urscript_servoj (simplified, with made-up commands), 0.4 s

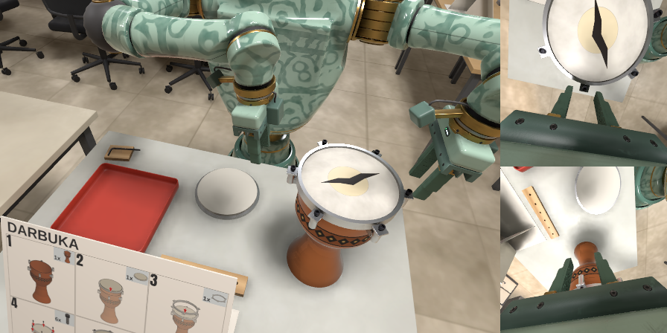R joints 103 9 -83 90 131 -108 34, 453 48 316, -1 14 -99, -99 12 3, 41. L joints 114 63 -93 99 145 -117 -12, 483 333 346, 0 -14 -99, -100 -1 1, 40. Torso joints 296. Base. Camera 894 113 732, -68 -13 -72, -24 97 5
right: servoj([1.8050, 0.1538, -1.4529, 1.5793, 2.2849, -1.8922, 0.5928])
right: rq_move(161)
left: servoj([1.9971, 1.0975, -1.6160, 1.7238, 2.5226, -2.0473, -0.2179])
left: rq_move(161)
set_torso([0.296])
set_base([0.000, 0.000, 0.0000])

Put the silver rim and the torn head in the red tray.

right: servoj([1.8435, -0.0859, -1.3840, 1.2045, 2.3165, -1.9908, 0.3991])
left: servoj([1.9967, 1.0967, -1.6159, 1.7239, 2.5228, -2.0463, -0.2175])
set_base([0.000, 0.000, 0.0001])
